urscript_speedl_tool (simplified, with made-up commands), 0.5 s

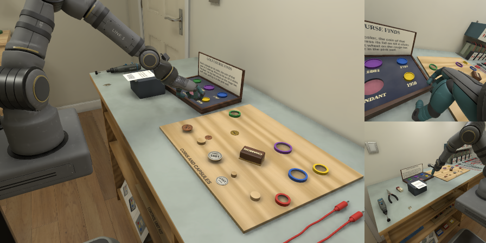R 30 413 875, 16 90 40, 93 0 -38, 28, tips 13 11 91, 13 67 91, 5 36 62. Base. Camera 456, 0 50 87, 100 0 0

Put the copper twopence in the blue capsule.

speedl(in_tool([-0.194, 0.054, -0.085, -0.08, 0.00, 0.17]), a=5)
rq_move(167)
set_thumb([0.000, 0.000, 0.000])
set_index([0.000, 0.000, 0.000])
set_middle([0.000, 0.000, 0.000])
set_base([0.000, 0.000, 0.000])
